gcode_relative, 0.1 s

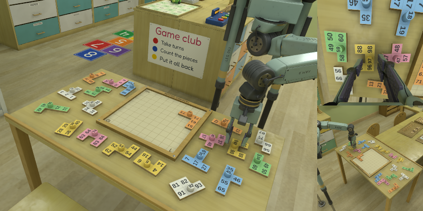R 693 -45 47, 0 0 -100, -14 -99 0, 40. Base. Camera 1406 -143 603, -80 -21 -56, -30 95 8

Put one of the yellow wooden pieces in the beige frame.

G91 G1 X0.0 Y0.0 Z-4.1 A0.0 B0.0 C-0.2 S39.9
